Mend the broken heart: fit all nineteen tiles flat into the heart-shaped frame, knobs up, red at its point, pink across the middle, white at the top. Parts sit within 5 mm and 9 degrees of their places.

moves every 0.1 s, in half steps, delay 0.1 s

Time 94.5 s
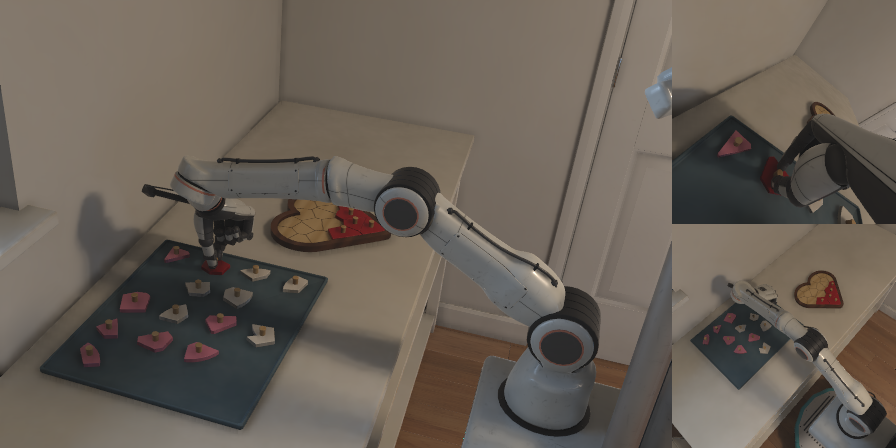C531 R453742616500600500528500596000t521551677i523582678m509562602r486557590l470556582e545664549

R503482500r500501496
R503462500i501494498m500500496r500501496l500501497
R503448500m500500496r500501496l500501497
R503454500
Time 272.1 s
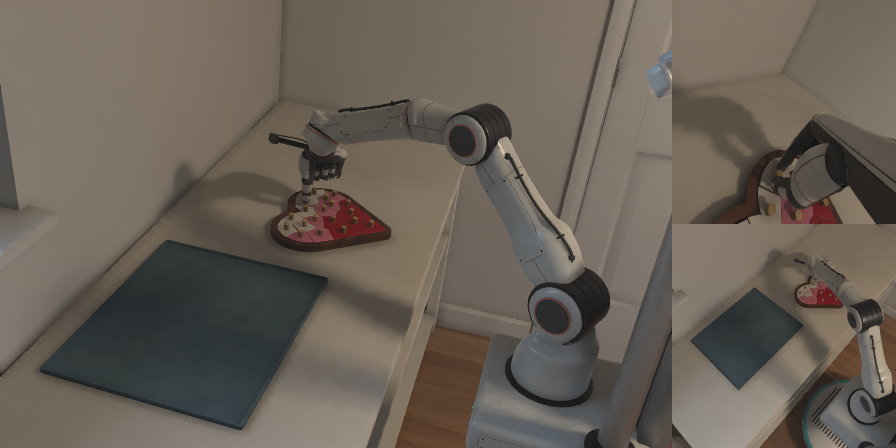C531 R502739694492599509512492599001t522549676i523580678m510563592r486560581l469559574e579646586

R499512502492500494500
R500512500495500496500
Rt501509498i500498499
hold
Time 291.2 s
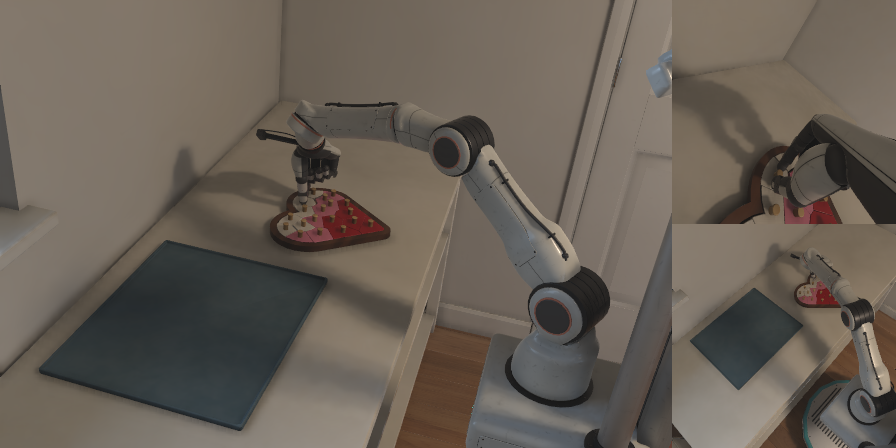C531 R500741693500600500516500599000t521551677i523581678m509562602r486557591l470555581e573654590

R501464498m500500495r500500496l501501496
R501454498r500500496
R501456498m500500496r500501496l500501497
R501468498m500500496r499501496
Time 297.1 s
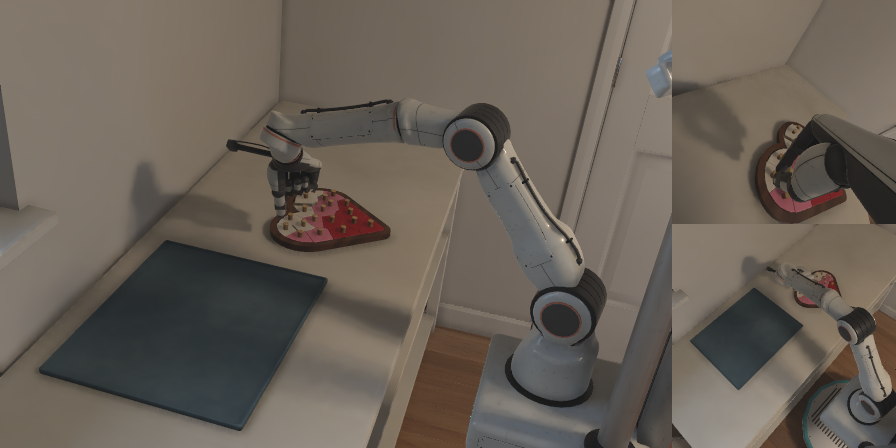C531 R487728653499600502518498598000t521557676i523576678m509562597r486558587l470557579e575640569

R502470501t500490501i499509501m500500503r499501504l500500502
R503480500t500494500m499500503r500500503l500500502
Rt500498500m499500503r500499502l501500502
Rm500500503l501500502
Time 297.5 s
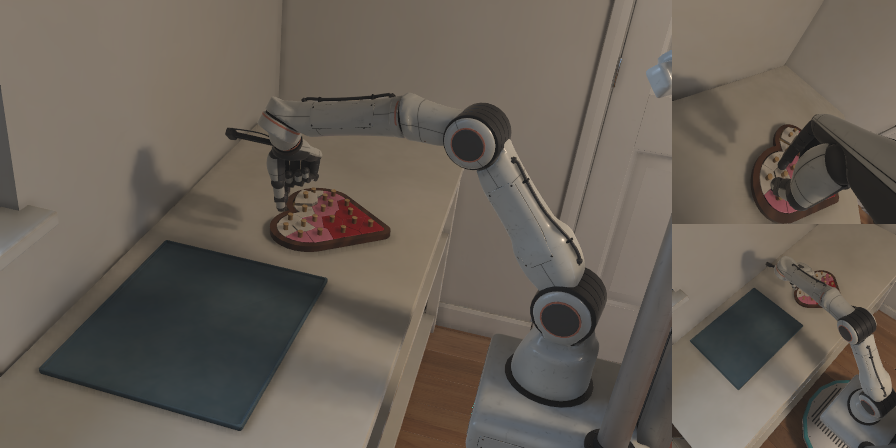C531 R487723653500600501518499598005t521547676i522585679m509562602r486558592l469556581e575640570

Rm500500503r500499502l501500502
R500498500r500499501l500500502
Rl500499502
hold
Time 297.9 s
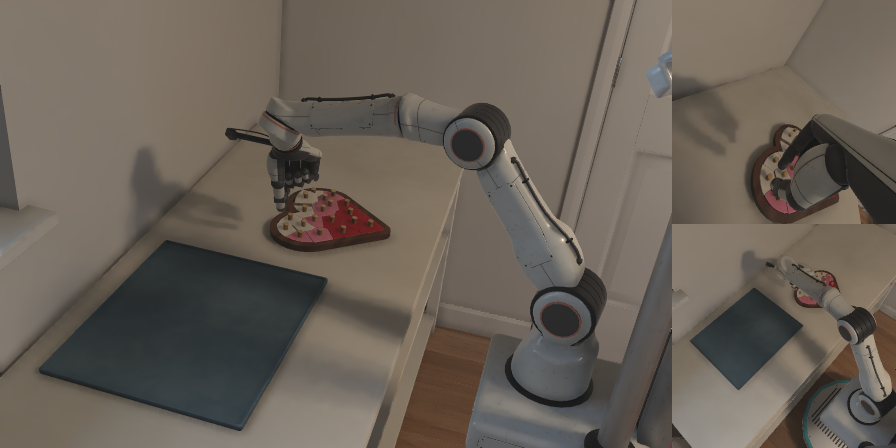C531 R487723653500600501518499598006t521547676i522586679m509562605r486557594l470556584e575640570

hold
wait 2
R505498504499494502500t500501500
R507498511499488502500
R510496523500480500500
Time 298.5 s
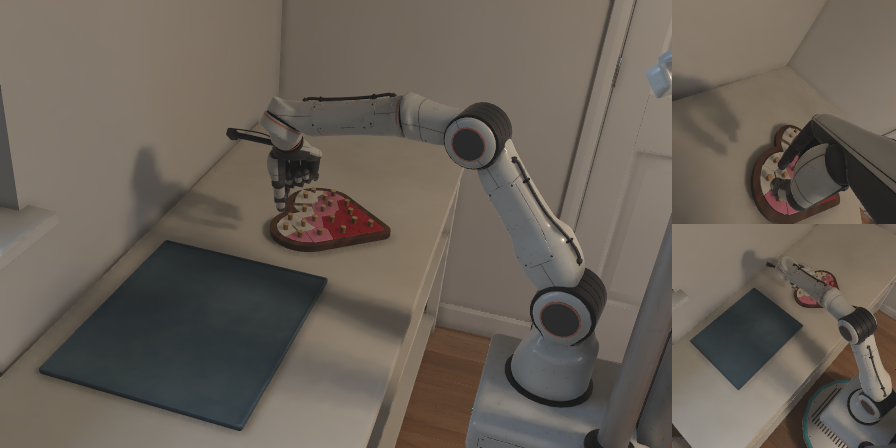C531 R488723654500600500515500599005t521547676i522586679m509562605r486557594l469555585e576639570

R510498529500472500500
R514498537500466500500
R514498537500464500500
R515496538500464503500
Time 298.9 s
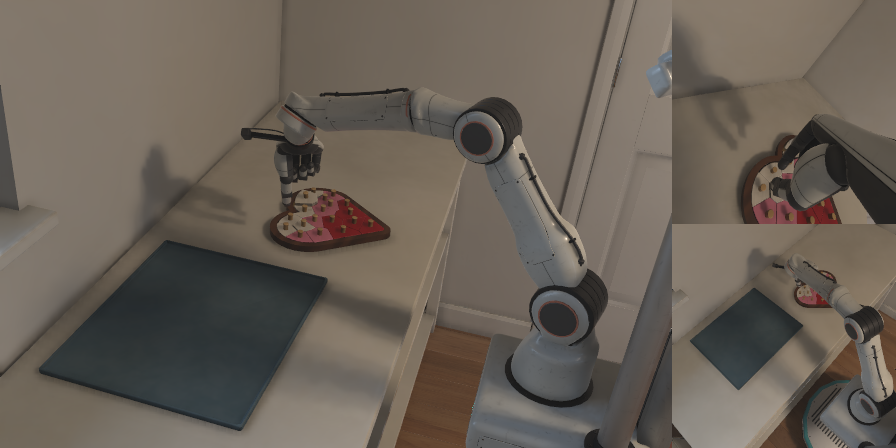C531 R490724661501600500493501600005t521548676i522586679m509562605r486557594l469555585e580637571

R515496538500464503500
R516496541500464503500
R514496540500464503500
R514496540500464503500
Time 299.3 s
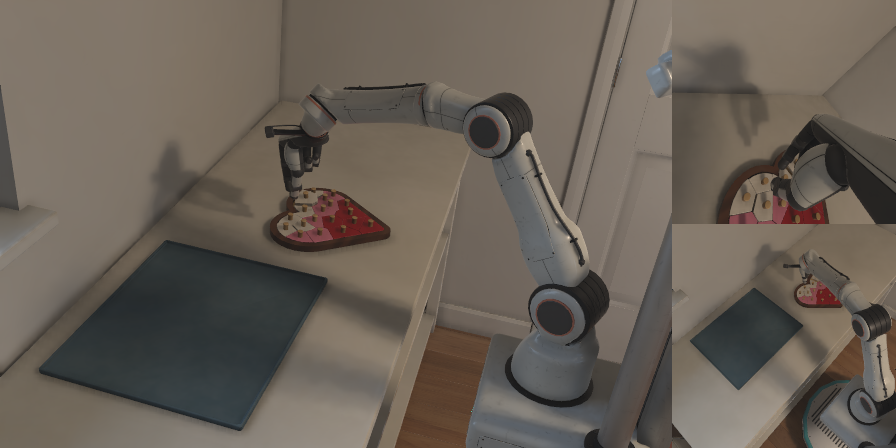C531 R492723669501600499466501594005t521548676i522586679m509562605r486557594l469555585e585636575

R515496538500464503500
R514498540502462501500
R514498540500462503500
R515500538500464503500
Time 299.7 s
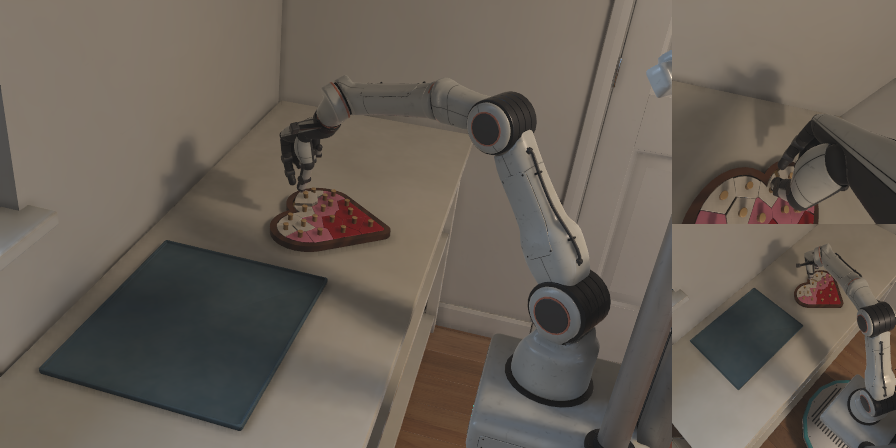C531 R495723678502600500440501580005t521548676i522586679m509562605r486557594l469555585e588637580

R515500538500464503500
R515500538500464503500
R513502538500464503500
R514504537499464502500
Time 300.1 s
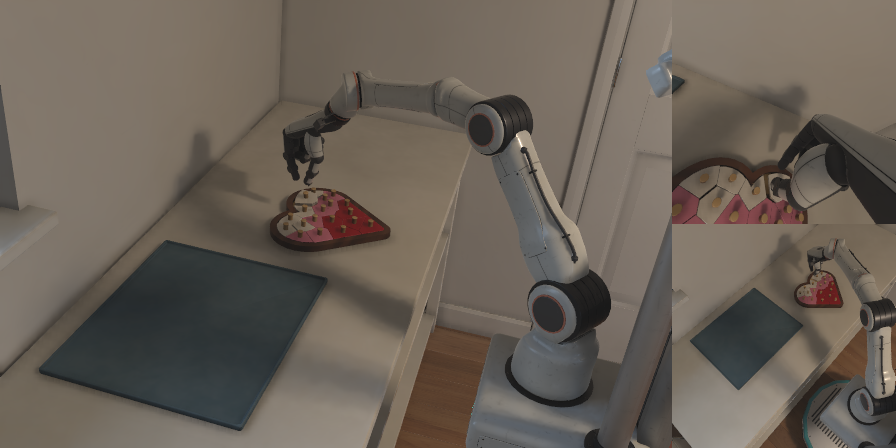C531 R498724687501600500421501561005t521548676i522586679m509562605r486557594l469555585e589641588

R514506537499464502500
R512508533500468503500
R510512526499474502500
R509514518499482502500
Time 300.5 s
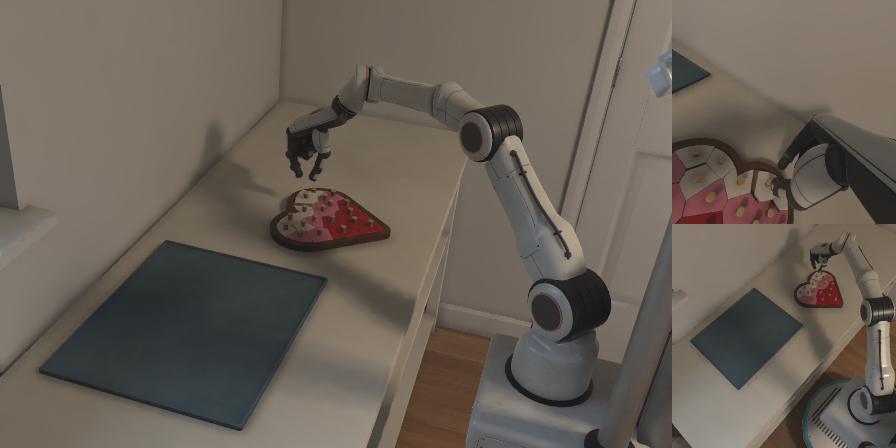C531 R500725694501600500409501541005t521548676i522586679m509562605r486557594l469555585e588650599

R507514511499490502500
R503506503
hold
hold
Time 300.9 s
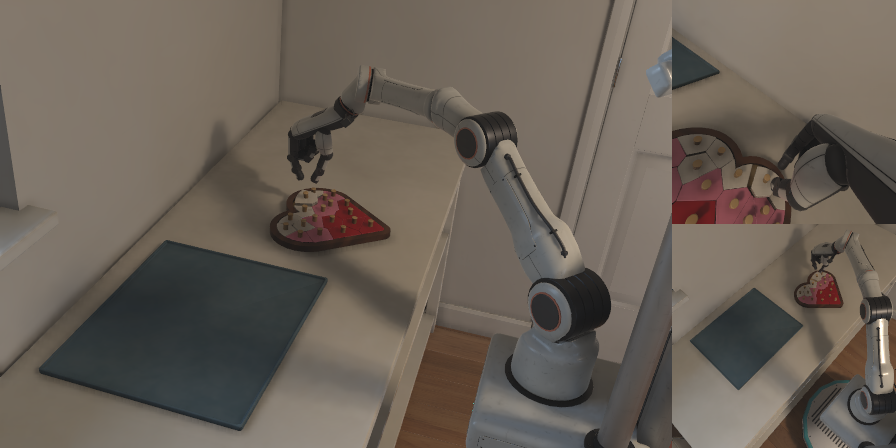C531 R501728697500600499405501532005t521548676i522586679m509562605r486557594l469555585e587656604

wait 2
R499506489512500494500
R495514481522500489500
R491516472526498487500
R496514476524498489500
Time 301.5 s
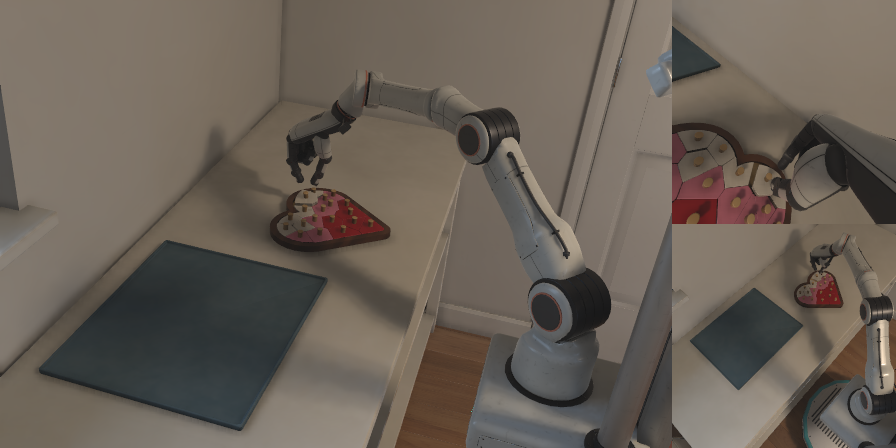C531 R501730695504600507405502532005t521548676i522586679m509562605r486557594l469555585e587652600

R499512486516500493500
R501510496
R503514500
R504516501
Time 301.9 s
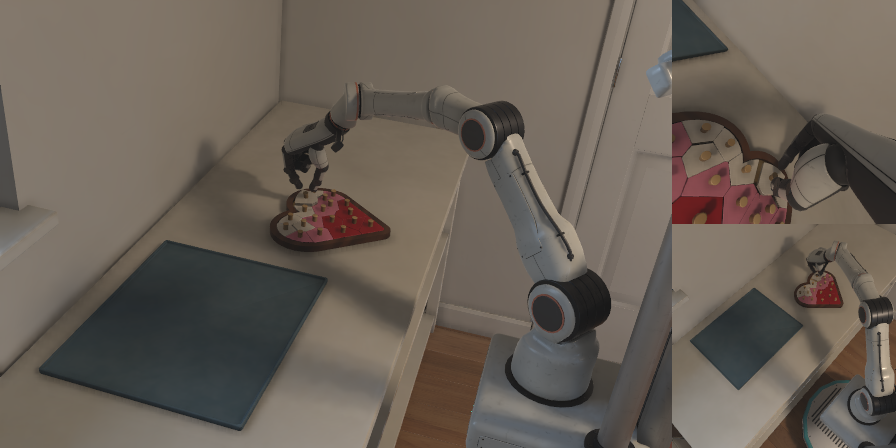C531 R500733693510598519405503532005t521548676i522586679m509562605r486557594l469555585e587647594

R503516503
R503516503
R502514501
R503510500
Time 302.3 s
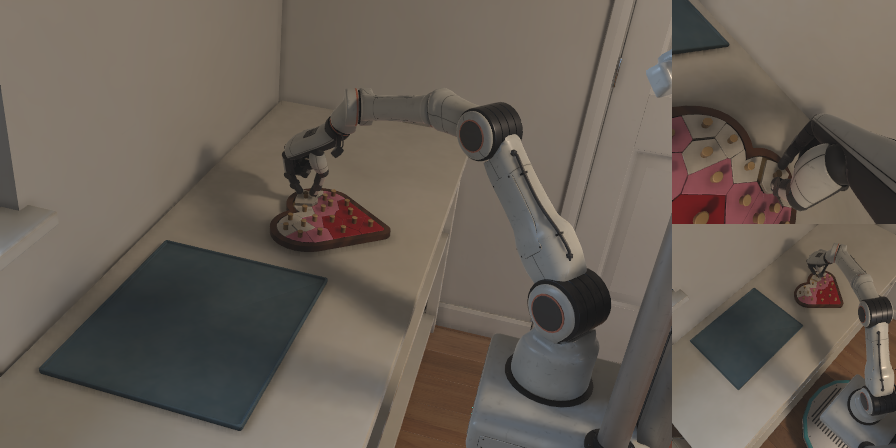C531 R501738694510598519405503532005t521548676i522586679m509562605r486557594l469555585e586648595

R503504500
hold
Rt500501501i500496500
Rt500503501i501493500
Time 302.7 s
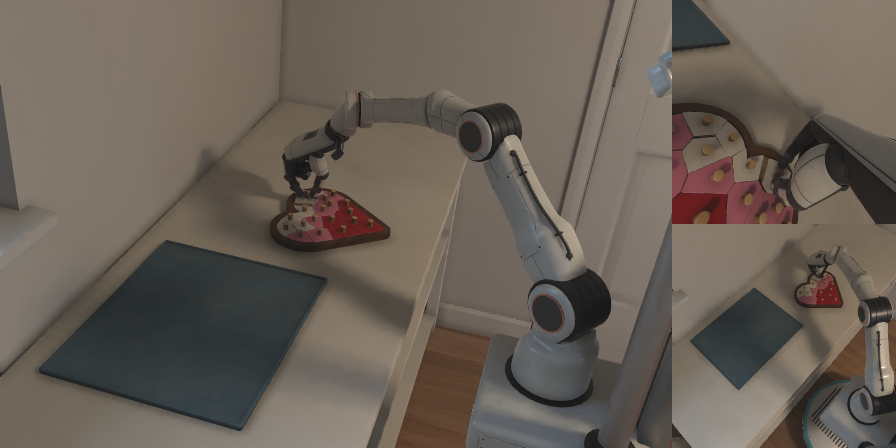C531 R501739694510598519405503532004t521548676i522586679m509562605r486557594l469555585e586648595

Rt500504500i500498499
Rt500506500
Rt500506500
Rt500500499i500497500
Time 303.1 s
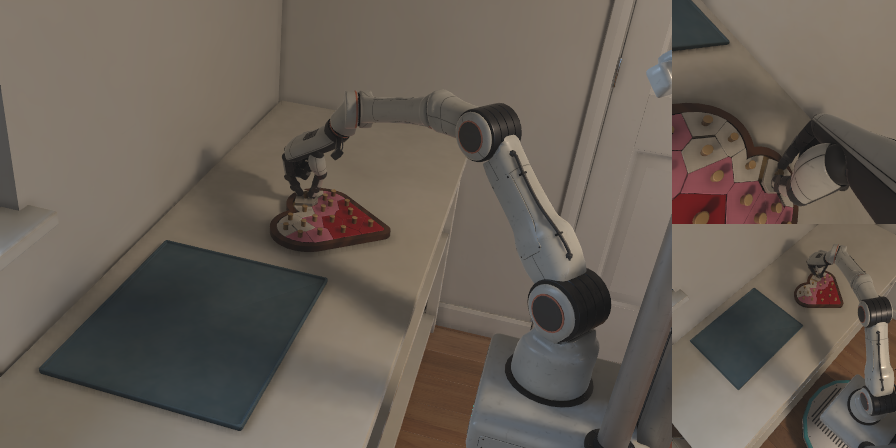C531 R501739694510598519405503532000t521552677i522585678m509562606r486557594l469555585e586648596

Rt500503498i501493498m500499498r500500498l501500499
Rt500504498i501491498m500499495r500500496l501501496
Rt500505499r500500496
R503498497m500500495r500500496l501501496
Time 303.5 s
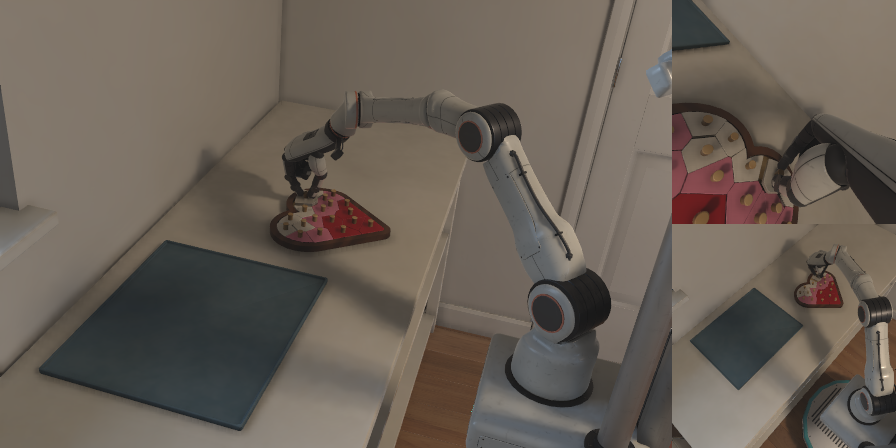C531 R501739694510598519405503532000t521552676i522583678m509562602r486557591l470556582e586648596

R504496498499498502500m500500495r500500496l501501497
R503490500491496505500r500501496l501501497
R503486500480494509500t501506498i501494498m500500496r500501496l500501497
R498486499473490514500m500500496r500501496l500501497
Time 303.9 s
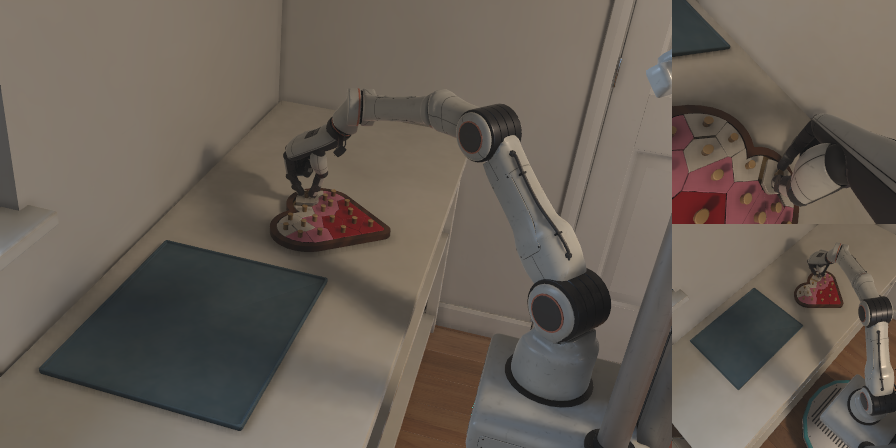C531 R501738694507599514405503530000t521551677i522582678m509562597r486557586l470557578e587649597

R498492499473490514500
R500496497482494509500m500501496r499502498l500501498
hold
R500496497499500502500
